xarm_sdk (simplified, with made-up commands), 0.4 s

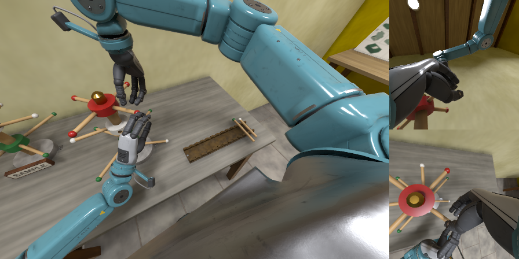R 489 -36 334, -34 46 -82, 52 -63 -57, 24, tips 15 27 124, 22 66 125, 4 67 125. L 439 -55 275, 65 -76 0, 4 4 -100, 20, tips 15 -29 124, 21 -64 126, 4 -65 125. Base. Head -32 53. Camera 131 -42 587, 51 -32 -80, -53 -85 0
right.set_servo_cartesian([488.8, -35.7, 334.2, -145.1, -1.5, 38.4])
right.set_gripper_position(213)
right.move_thumb(15.1, 27.3, 124.2)
right.move_index(21.6, 66.1, 125.5)
right.move_middle(3.8, 66.6, 125.4)
left.set_servo_cartesian([439.0, -55.1, 275.1, -90.2, 3.3, -139.2])
left.set_gripper_position(179)
left.move_thumb(15.2, -29.2, 124.3)
left.move_index(21.4, -64.2, 125.5)
left.move_middle(4.2, -64.7, 125.3)
base.move(0.0, 0.0, 0.0)
head.move(-32.0, 52.9)

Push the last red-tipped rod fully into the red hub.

right.set_servo_cartesian([494.5, -61.0, 330.8, -146.0, -2.9, 46.9])
right.set_gripper_position(135)
right.move_thumb(15.6, 33.8, 123.2)
right.move_index(21.0, 60.7, 124.8)
right.move_middle(3.8, 62.7, 124.9)
left.set_servo_cartesian([421.1, -64.8, 275.2, -90.1, 1.6, -138.5])
left.set_gripper_position(168)
left.move_thumb(15.3, -29.3, 124.3)
left.move_index(21.2, -64.0, 125.3)
left.move_middle(0.6, -62.7, 124.7)
base.move(0.3, 0.2, 0.1)
